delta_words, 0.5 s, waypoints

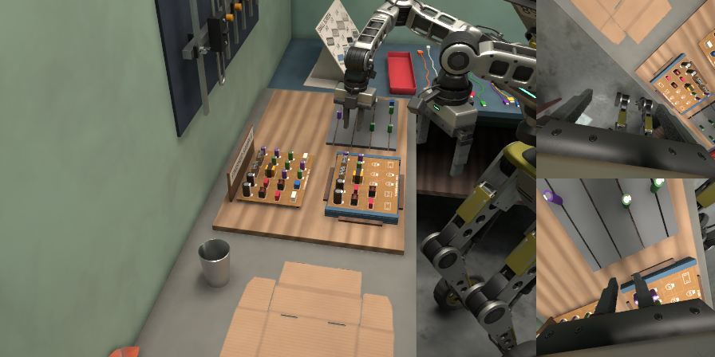R 223 796 1303, 0 100 0, 90 0 -43, 28. L 316 579 834, 0 100 0, -32 0 95, 110. Base. Camera 905, -2 60 80, 100 3 0

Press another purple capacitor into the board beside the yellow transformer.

R left 11 down 1 away 119 cw 55 L right 0 tipaway 0 B500500500
